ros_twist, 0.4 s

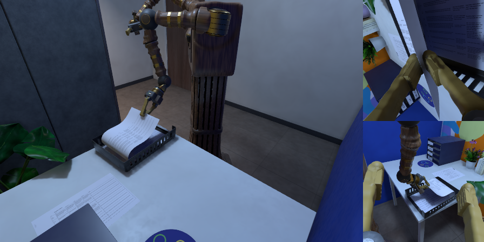R 461 -107 1237, -22 97 -7, 95 20 -22, 100. L 396 331 894, 51 58 -63, -42 -47 -77, 1. Camera 242 1191 1386, -4 -85 -53, -100 4 1

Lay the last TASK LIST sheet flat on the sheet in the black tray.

right_twist: {linear: {x: 0.000, y: 0.000, z: 0.000}, angular: {x: 0.00, y: 0.00, z: 0.00}}
right_gripper: {position: 0.100}
left_twist: {linear: {x: -0.064, y: -0.070, z: -0.150}, angular: {x: 0.10, y: -0.11, z: -0.01}}
left_gripper: {position: 0.000}
